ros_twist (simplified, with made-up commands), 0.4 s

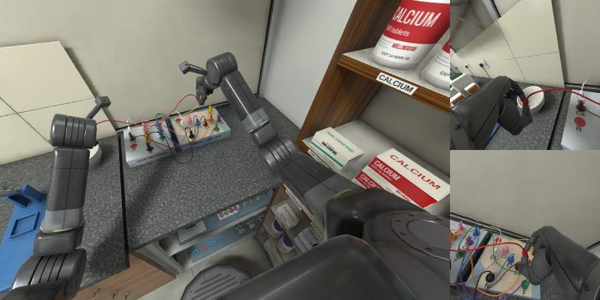R 671 -157 190, 12 26 -96, 99 -13 9, 2, tips 16 34 106, 18 58 108, 7 45 63, -10 43 56, -22 42 51. L 601 238 176, 40 1 -91, -62 -73 -28, 2, tips 18 -34 106, 19 -57 108, 7 -45 64, -10 -43 56, -22 -42 51. Base. Camera 68 -29 571, 62 -25 -74, -37 -93 0

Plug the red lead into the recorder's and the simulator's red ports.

right_twist: {linear: {x: 0.136, y: 0.117, z: 0.054}, angular: {x: 0.60, y: 0.05, z: -0.16}}
right_gripper: {position: 0.000}
right_thumb: {thumb_x: 0.000, thumb_y: 0.000, thumb_z: 0.000}
right_index: {index_x: 0.000, index_y: 0.000, index_z: 0.000}
right_middle: {middle_x: 0.000, middle_y: 0.000, middle_z: 0.000}
right_ring: {ring_x: 0.000, ring_y: 0.000, ring_z: 0.000}
right_little: {little_x: 0.000, little_y: 0.000, little_z: 0.000}
left_twist: {linear: {x: 0.096, y: -0.063, z: 0.041}, angular: {x: -0.56, y: -0.27, z: 0.34}}
left_gripper: {position: 0.001}
left_thumb: {thumb_x: 0.000, thumb_y: 0.000, thumb_z: 0.000}
left_index: {index_x: 0.000, index_y: 0.000, index_z: 0.000}
left_middle: {middle_x: 0.000, middle_y: 0.000, middle_z: 0.000}
left_ring: {ring_x: 0.000, ring_y: 0.000, ring_z: 0.000}
left_little: {little_x: 0.000, little_y: 0.000, little_z: 0.000}
cmd_vel: {linear: {x: 0.000, y: 0.000}, angular: {z: 0.000}}
